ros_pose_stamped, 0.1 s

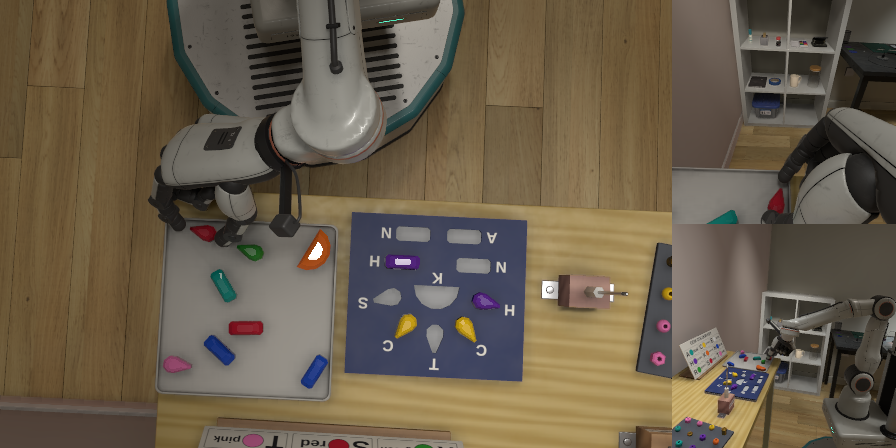R 489 -204 33, 46 -24 -86, -46 -89 0, 22, tips 21 37 176, 22 97 178, 9 62 104, -14 57 93, -30 56 84. Base. Camera 579 -42 1011, -7 1 -100, 15 99 0
pose: {position: {x: 0.4893, y: -0.2040, z: 0.0333}, orientation: {x: 0.935, y: -0.230, z: 0.261, w: 0.066}}
gripper: {position: 0.0216}
thumb: {thumb_x: 0.0213, thumb_y: 0.0368, thumb_z: 0.1762}
index: {index_x: 0.0219, index_y: 0.0973, index_z: 0.1777}
middle: {middle_x: 0.0091, middle_y: 0.0621, middle_z: 0.1041}
ring: {ring_x: -0.0139, ring_y: 0.0571, ring_z: 0.0932}
little: {little_x: -0.0298, little_y: 0.0556, little_z: 0.0839}
base: {forward: 0.0000, left: 0.0000, turn_left: 0.000}

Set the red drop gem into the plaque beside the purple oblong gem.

pose: {position: {x: 0.4896, y: -0.2038, z: 0.0269}, orientation: {x: 0.935, y: -0.230, z: 0.261, w: 0.066}}
gripper: {position: 0.0203}
thumb: {thumb_x: 0.0213, thumb_y: 0.0388, thumb_z: 0.1762}
index: {index_x: 0.0219, index_y: 0.0943, index_z: 0.1777}
middle: {middle_x: 0.0091, middle_y: 0.0617, middle_z: 0.1059}
ring: {ring_x: -0.0139, ring_y: 0.0571, ring_z: 0.0922}
little: {little_x: -0.0308, little_y: 0.0556, little_z: 0.0839}
